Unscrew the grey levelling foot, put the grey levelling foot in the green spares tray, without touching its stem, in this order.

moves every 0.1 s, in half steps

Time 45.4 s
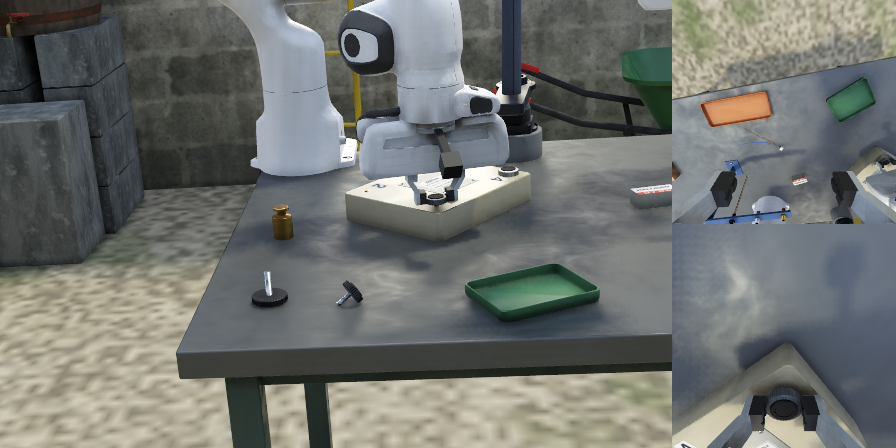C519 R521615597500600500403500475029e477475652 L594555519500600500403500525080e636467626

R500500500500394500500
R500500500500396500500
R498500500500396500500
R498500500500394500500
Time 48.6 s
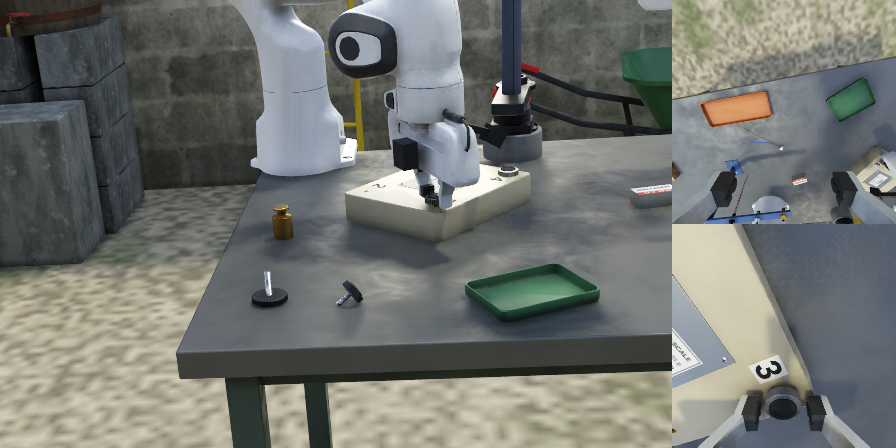C519 R521615596500600500527500404038e463479647 L594555519500600500403500525080e636467626

R500500500500604500500
R500500500500602500500
R502498500500602500500
R500498502500602500500
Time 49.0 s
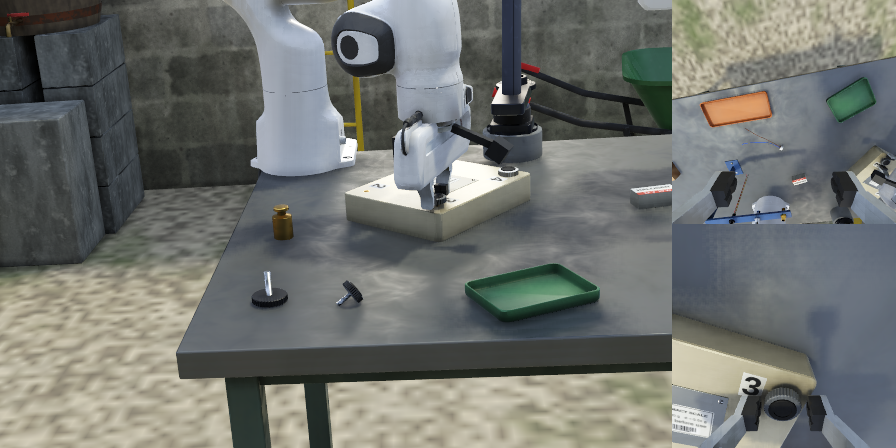C519 R521615596501600500448500415038e470477650 L594555519500600500403500525080e636467626

R500500502500602502500
R500502500500602502500
R500500500500602500500
R500498500500602500500
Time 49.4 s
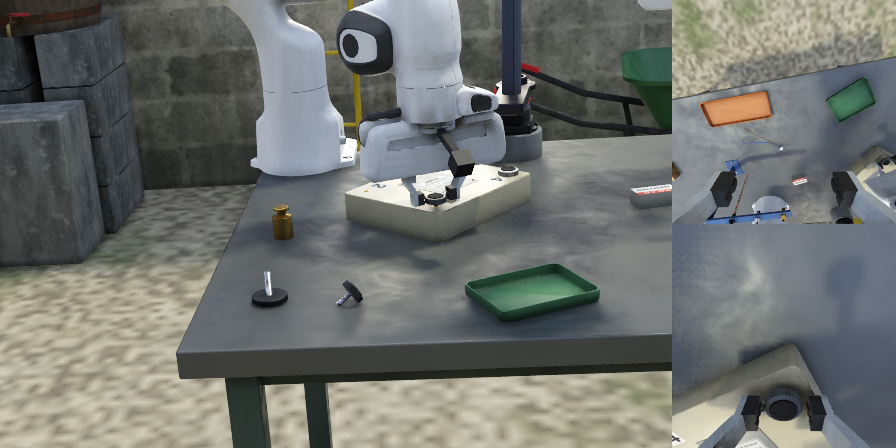C519 R521615597501600500402501479038e476476652 L594555519500600500403500525080e636467626

R500500500500602502500
R500500500498602502500
R500500500498604500500
R502498500500604500500e514498508
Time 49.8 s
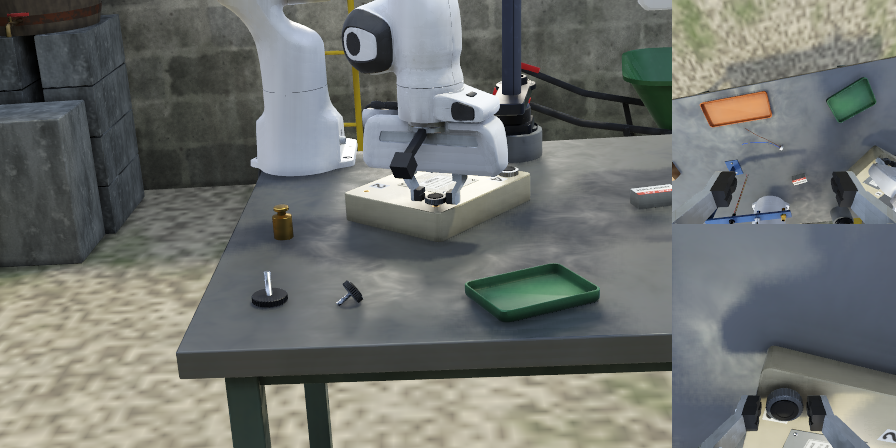C519 R521615596500600500418500558038e481475654 L594555519500600500403500525080e636467626

R500500500500602500500
R500500500500596500489
R500500502500566500500
R500500500500534500500
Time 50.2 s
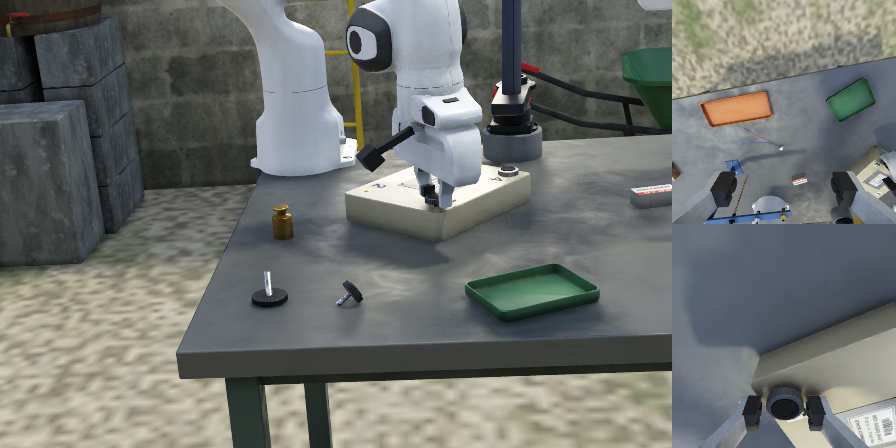C519 R521615597500600500466500594031e484474656 L594555519500600500403500525080e636467626

R500500500500512500500
R500500500500502500495
hold
hold
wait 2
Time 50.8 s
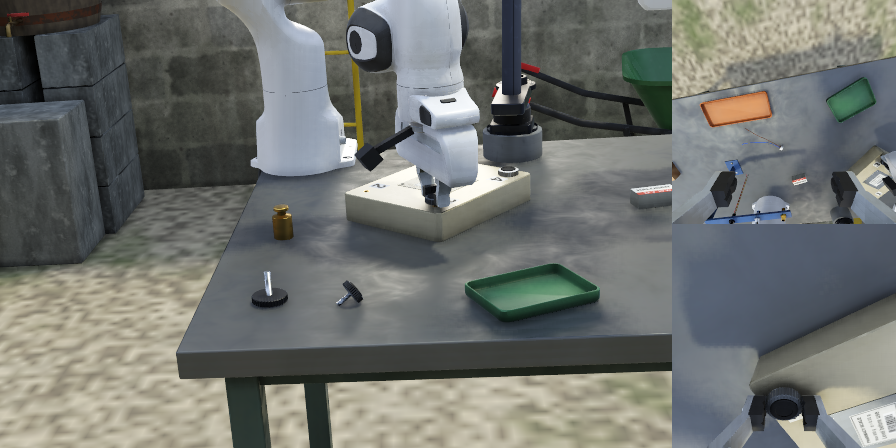C519 R521615597500600500469500595029e484474656 L594555519500600500403500525080e636467626

R500500500500454500500
R500500500500408500500
R500500500500394500500
R500500500500394500500
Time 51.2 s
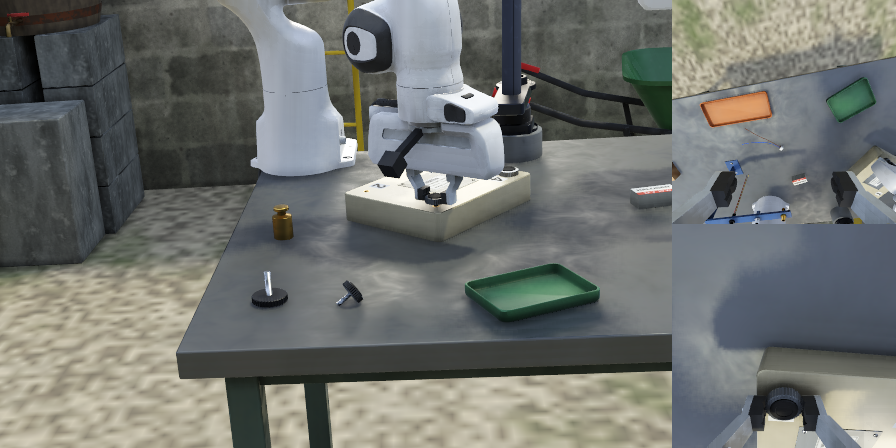C519 R521615597500600500417500555029e481474655 L594555519500600500403500525080e636467626

R500500500500394500500
R500500500500396500500
R500500500500396500500
R500500500500394500500
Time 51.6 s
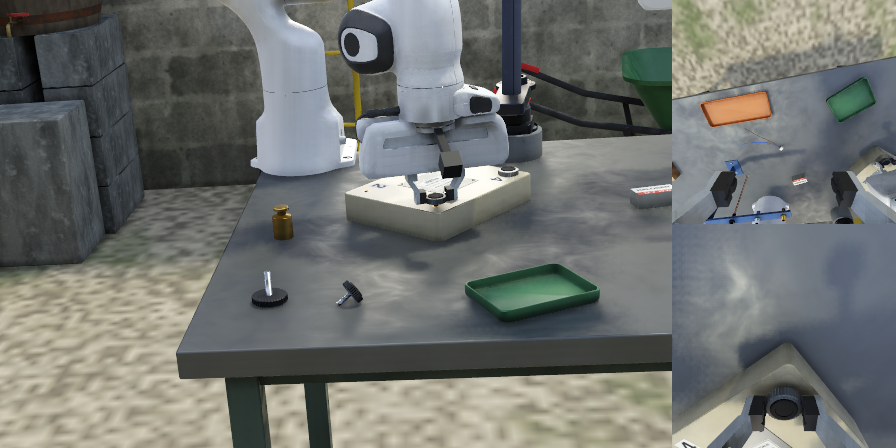C519 R521615597500600500403500475029e477475653 L594555519500600500403500525080e636467626

R500500500500394500500e471506489
R500500500500396500500e469508488
R500500500500396500500
R500500500500394498500
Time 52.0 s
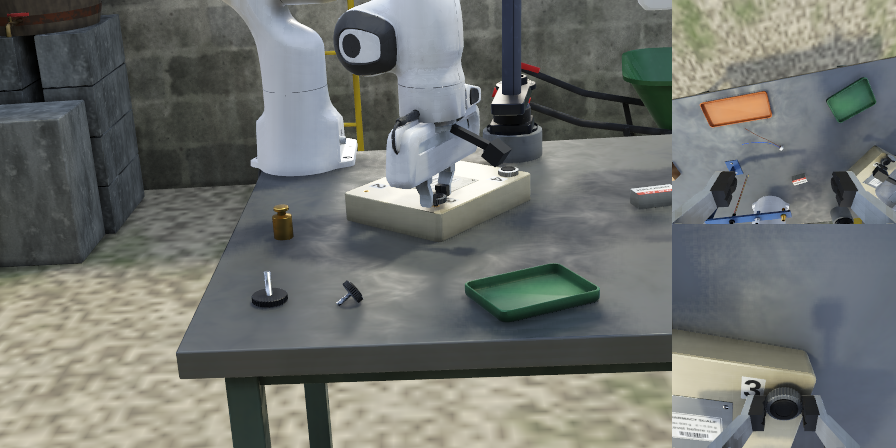C519 R521615597500600500454500411029e471477650 L594555519500600500403500525080e636467626

R500500500500394498500
R500500498500396500500
R500500498500396500500
R500500498500396498500
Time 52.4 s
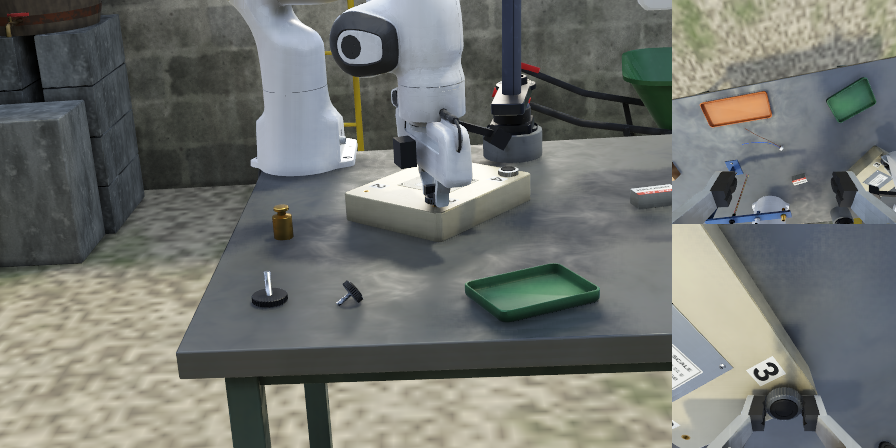C519 R521615597500600500534500406029e465479648 L594555519500600500403500525080e636467626

R500500498500396498500
R500500498500394500500
R500500498500394500500e461518489
R500500498500396498500
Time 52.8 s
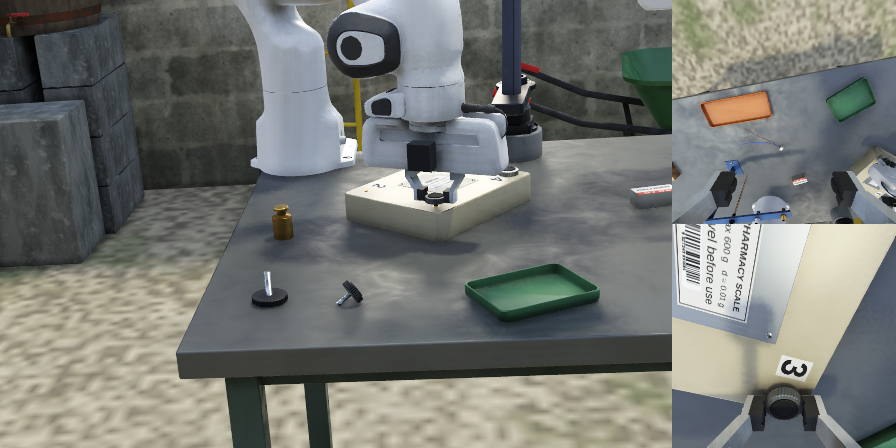C519 R521615597500600500593500463029e457482646 L594555519500600500403500525080e636467626

R500500498500396500500
R500500498500396500500
R500500498502396498500
R500500498502394500500
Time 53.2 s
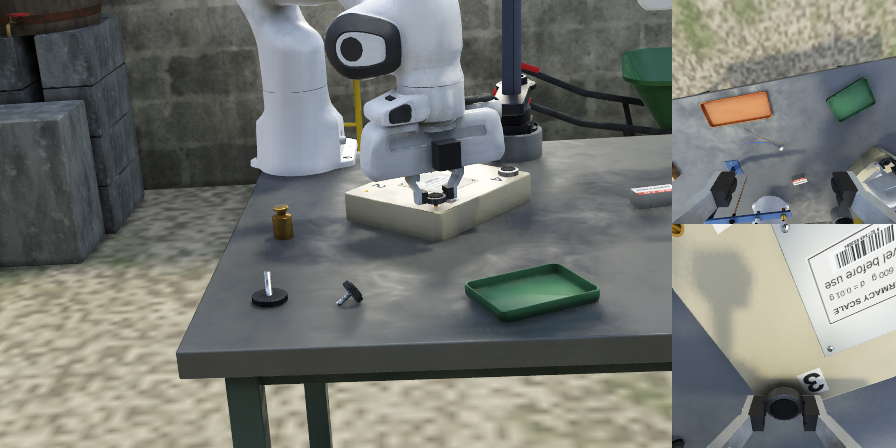C519 R521615597500600500590500543029e450486644 L594555519500600500403500525080e636467626

R500500498500394500500
R500500498500404498510
R500500498500446500509
R500500498500496500500
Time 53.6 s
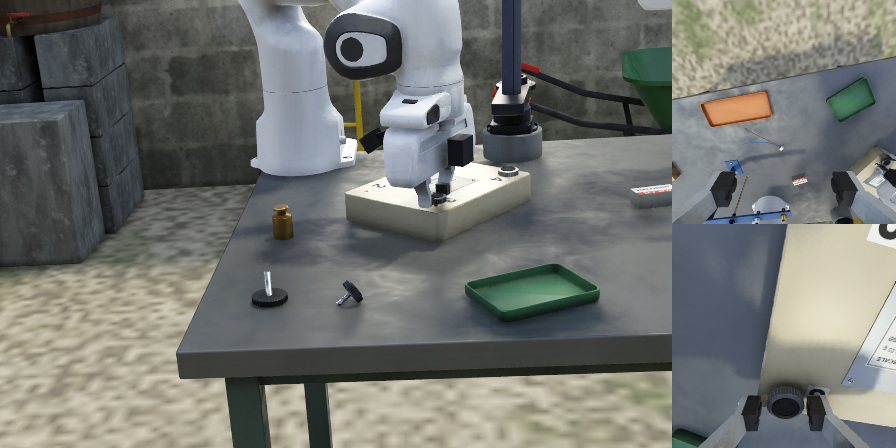C519 R521614596500600500553500585038e444489643 L594555519500600500403500525080e636467626

R502500502500550500500
R500502502500590500500e521486504
R500500502500604500500
R498500500500606500500
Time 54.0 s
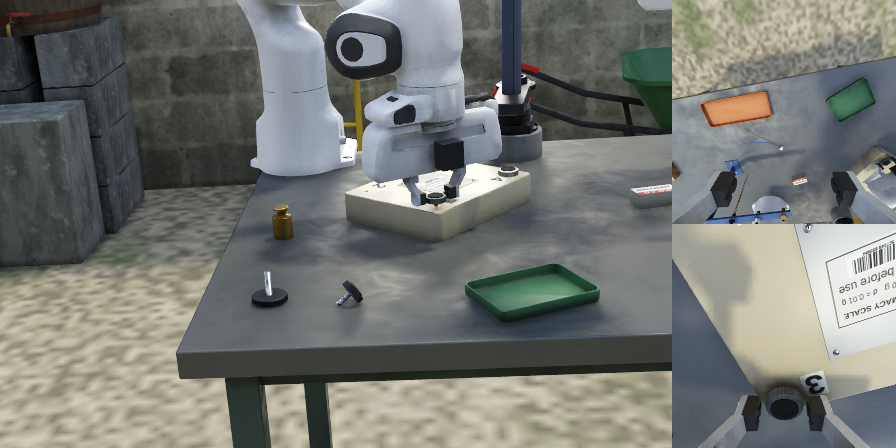C519 R521615597500600500594500533038e449486643 L594555519500600500403500525080e636467626

R500500500500604500500
R500500500500604500500
R502500500500604498500
R500500500500602500500
